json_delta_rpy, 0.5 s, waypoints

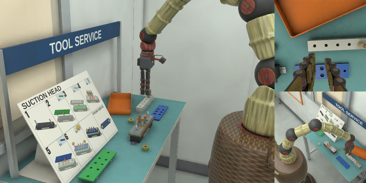R 610 -285 116, 0 0 -100, 11 -99 0, 21. Base. Camera 45 985 605, 41 -85 -34, -90 -44 3

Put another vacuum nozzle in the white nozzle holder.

{"arm": {"position": {"x": -58.7, "y": 182.4, "z": 9.6}, "rotation": {"roll": 0.5, "pitch": 0.4, "yaw": 0.0}, "grip": 0.15}, "base": {"forward": 0.0, "left": -0.1, "turn_left": 0.0}}
